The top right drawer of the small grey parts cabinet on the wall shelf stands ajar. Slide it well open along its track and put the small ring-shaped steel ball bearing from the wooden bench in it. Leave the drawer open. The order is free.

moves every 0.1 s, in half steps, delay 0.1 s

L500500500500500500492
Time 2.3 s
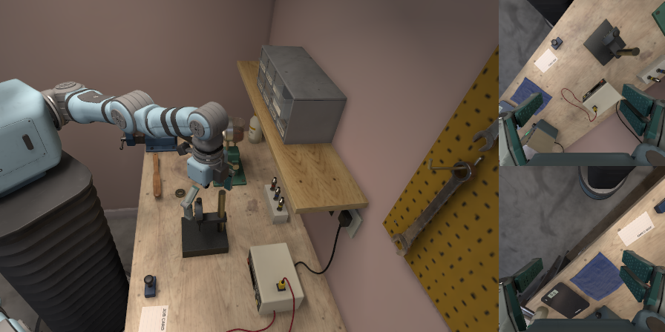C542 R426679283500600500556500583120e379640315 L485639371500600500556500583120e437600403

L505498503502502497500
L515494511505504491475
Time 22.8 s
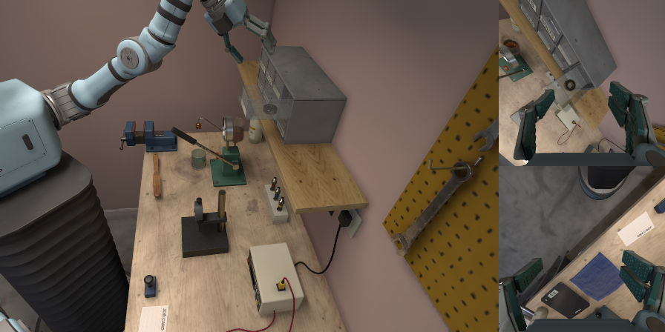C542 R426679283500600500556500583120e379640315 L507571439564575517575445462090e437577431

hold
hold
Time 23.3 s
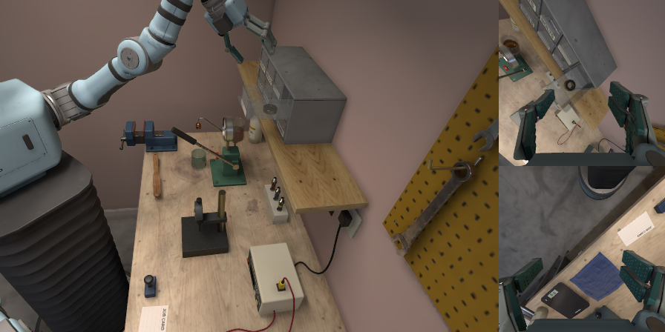C542 R426679283500600500556500583120e379640315 L507571439564575517575445462090e437577431

done
